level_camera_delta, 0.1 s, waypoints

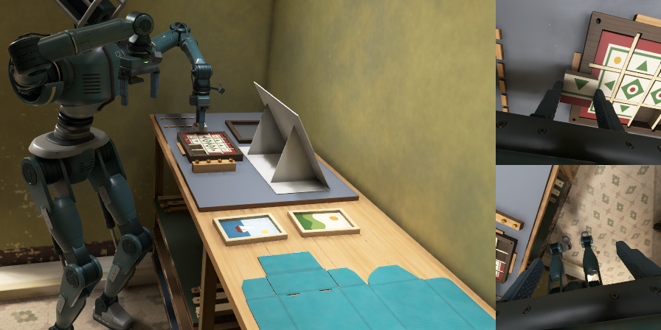R -280 414 1446, 0 100 0, -54 0 -84, 110. L -137 646 1954, 0 100 1, 28 1 -96, 47. Base. Camera 1590, 3 38 92, 100 -8 0

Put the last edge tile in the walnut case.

R500500500 L499501398499505499490 B500500500
